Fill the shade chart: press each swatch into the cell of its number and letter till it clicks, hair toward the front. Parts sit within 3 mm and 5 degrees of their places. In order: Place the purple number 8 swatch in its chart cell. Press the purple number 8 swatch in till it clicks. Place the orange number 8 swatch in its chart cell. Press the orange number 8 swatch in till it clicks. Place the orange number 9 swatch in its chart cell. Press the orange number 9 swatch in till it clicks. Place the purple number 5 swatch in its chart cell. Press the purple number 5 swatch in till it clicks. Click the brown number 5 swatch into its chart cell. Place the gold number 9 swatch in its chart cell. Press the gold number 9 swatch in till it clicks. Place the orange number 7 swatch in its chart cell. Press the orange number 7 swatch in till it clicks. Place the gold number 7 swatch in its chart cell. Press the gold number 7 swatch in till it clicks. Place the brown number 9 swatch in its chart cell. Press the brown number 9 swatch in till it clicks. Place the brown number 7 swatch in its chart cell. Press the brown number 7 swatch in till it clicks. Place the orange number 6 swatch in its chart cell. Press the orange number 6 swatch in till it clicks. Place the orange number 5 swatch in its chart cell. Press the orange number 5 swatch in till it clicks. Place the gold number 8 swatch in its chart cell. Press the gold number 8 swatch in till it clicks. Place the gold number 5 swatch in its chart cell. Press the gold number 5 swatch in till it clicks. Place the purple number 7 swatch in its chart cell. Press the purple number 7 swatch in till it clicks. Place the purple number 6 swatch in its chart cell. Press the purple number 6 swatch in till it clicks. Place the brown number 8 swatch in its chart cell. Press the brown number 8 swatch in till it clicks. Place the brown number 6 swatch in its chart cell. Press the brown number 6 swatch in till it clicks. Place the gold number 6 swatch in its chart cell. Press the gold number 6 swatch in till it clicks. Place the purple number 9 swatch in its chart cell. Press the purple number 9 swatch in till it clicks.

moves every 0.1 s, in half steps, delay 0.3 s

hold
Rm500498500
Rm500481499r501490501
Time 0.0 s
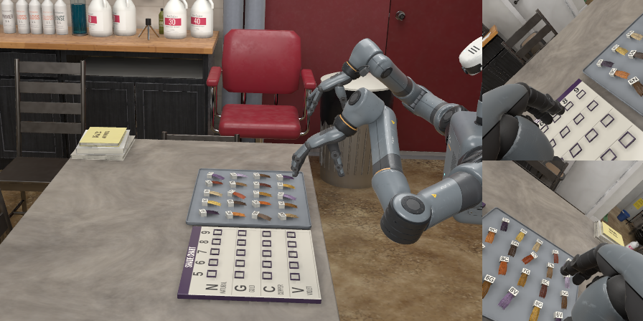C522 R574653751500600501402499519096t517487622i529606624m506607625r482607621e658655795 L555667655499600500598501482096t517513622i529394623m506393625r482393621e593663571

Rm500456486r504458495
Ri500499500m500444464r505437468
Rm500457457r504447448
Rm500480468r501475453
hold
Rm500498494
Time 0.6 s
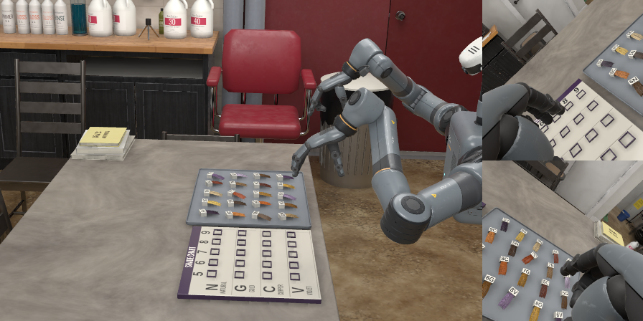C522 R574653751500600501402499519072t517487622i529605624m506546587r487541582e658655795 L555667655499600500598501482096t517513622i529394623m506393625r482393621e593663571

Ri500499501m500500495r500500497
R496508501500490500500t500506502i499489502 L497500490500496500500e509488486
R487518500499476502500t500511502i498483502 L490500473500492500500e521476471
R477532498499466502500t500512501i499486500 L484500454500488500500e530474464
R469546498500464500500t500512500i499491499 L478500435500482500500
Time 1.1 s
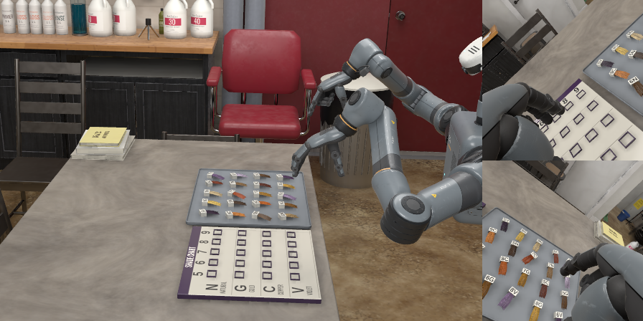C522 R574654751500600501401500516069t517488622i529602625m506544575r487540567e658655795 L555667655499600500599501483096t517513622i529394623m506393625r482393621e594662570

R461558497500464500500t500510500i499491500 L475500419500476500500
R455564497499464502500t500512500i499488500 L477500407500474500500
R455568497497462501500t500513500i499488500 L482498400500472500500
R455570497497464501500t500511500i500495500 L486500400500472500500
R455570497499464502500t500509500i500496500 L493500400498472499500
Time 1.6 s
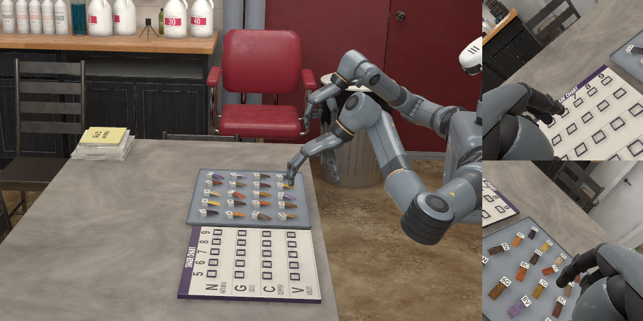C522 R564667751499600500402499482040t517506624i527581625m506544575r487540567e656665794 L549667636499600500600501501096t517513622i529394623m506393625r482393621e605658558

R455570497499464502500t501511499i499485497m500500499r500500499 L497500399498472499500
R455570497499464502500t500497500i500498500m500500501r500501500 L503500399498472499500
R454570499501464503500t499500500m500500501r500500501e484518490 L510500400498472499500e557518477
R458564498501464504500r500500501e469526481 L514500399500472500500e553528481
R464558500499464502500t500502500 L518502400500472500500e552530484
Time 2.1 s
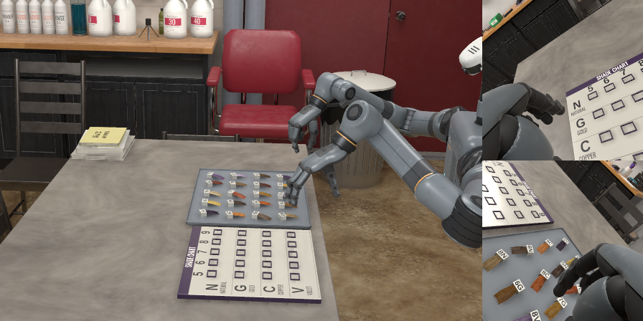C522 R552687750499600498414499450018t518521623i525566624m506544574r487540566e650675790 L548667609499600500596500527096t517513622i529394623m506393625r482393621e624654547

R471548498499464502500m500500499 L522500406498474499500e546530489
R478538501499464502500 L525500417498476499500e544522490
R487526500499464502500 L522502436498480499500e544504490
R494516500499464502500 L516500453498486499500e527502495
R497506503501474503500 L510500472498492499500e513504498
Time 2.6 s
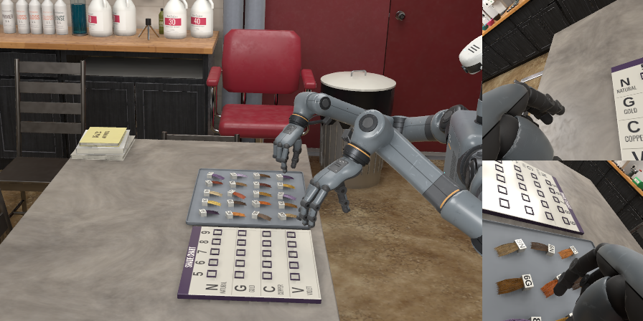C522 R543702749498600497436497423023t517520624i526573625m506544575r487540567e640680785 L552667583499600501587501550096t517513622i529394623m506393625r482393621e637662543

R499504502500488500500 L504502489
hold
R500500500
hold
hold
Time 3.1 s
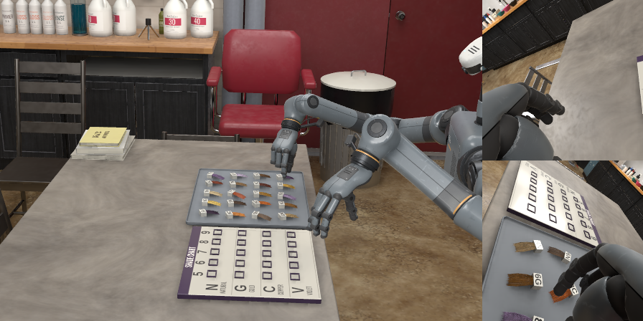C522 R542704749498600496452496412022t517520624i526573625m506544575r487540567e636680782 L555667576499600500583501556096t517513622i529394623m506393625r482393621e641662542

R492524497502498501500t500497500i500503500
R485548495502496501500t500495500i501504500
R481558493500496500500
R481554493500496500500
R489546494t500499500i500501500
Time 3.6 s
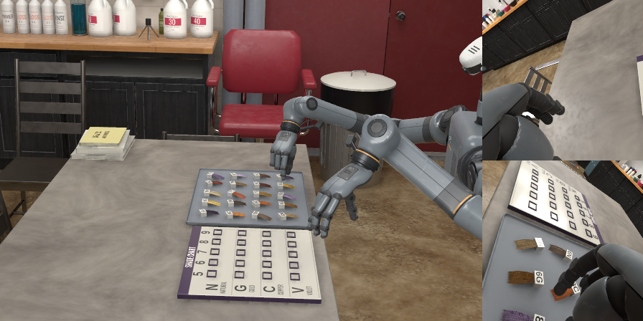C522 R539711749498600497454497411027t517517624i526576625m506544575r487540567e635682781 L555667576499600500583501556096t517513622i529394623m506393625r482393621e641662542

R496534499
R500518500
R502506501
hold
hold
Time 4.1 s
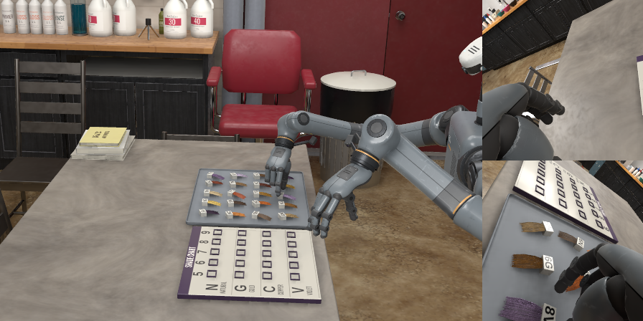C522 R537720748499600497455497411029t517515624i526577625m506544575r487540567e633685778 L555667576499600500583501556096t517513622i529394623m506393625r482393621e641662542

hold
R500502500
R500506500
R500508500
R500506500
R500506500
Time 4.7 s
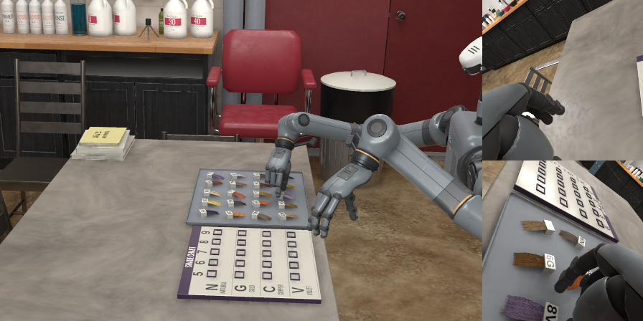C522 R537721748499600497455497411029t517515624i526577625m506544575r487540567e633685778 L555667576499600500583501556096t517513622i529394623m506393625r482393621e641662542

R500506500
R500506500
R500506500
R500506500
R500506500
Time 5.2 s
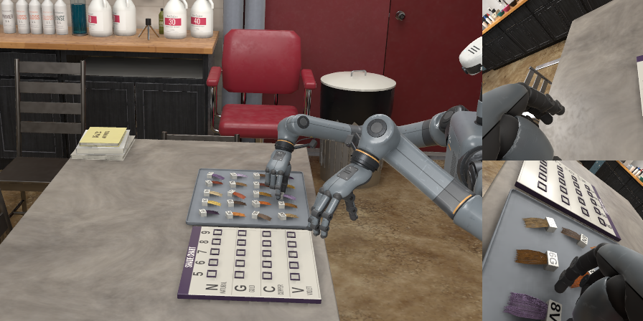C522 R537723748499600497455497411029t517515624i526577625m506544575r487540567e634686778 L555667576499600500583501556096t517513622i529394623m506393625r482393621e641662542

R500508500
R500500500
hold
hold
hold
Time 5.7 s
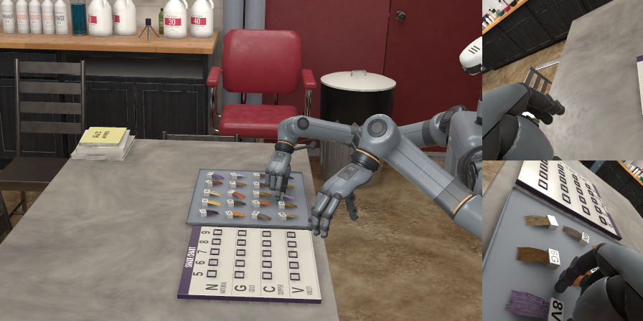C522 R537723748499600497455497411029t517515624i526577625m506544575r487540567e634686778 L555667576499600500583501556096t517513622i529394623m506393625r482393621e641662542

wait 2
R498498499t500504500i500496500
R499494497t500503500i500497500r500500499
Rt500507499i499493499m500500498r500500498
Rt500512498i499489498m500500497r500500497
Rt500504500i500496500m500500501r500500501
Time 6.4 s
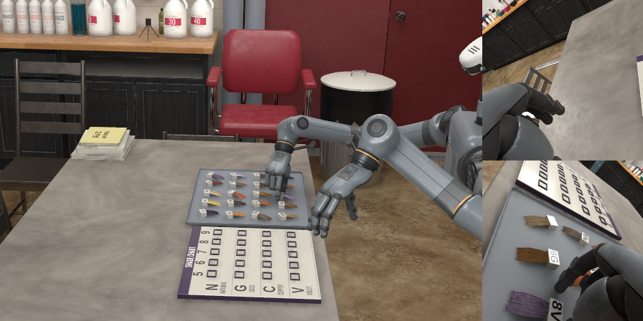C522 R537723748499600497455497411026t517517624i526575625m506544575r487540567e633686778 L555667576499600500583501556096t517513622i529394623m506393625r482393621e641662542

Rt500506501i500494501
Rt500507501i499492501r500500502
Rt500507500i500496500
Rt501503499i500496498m500500499r500500499
Rt501507498i499492497m500500497r500500497
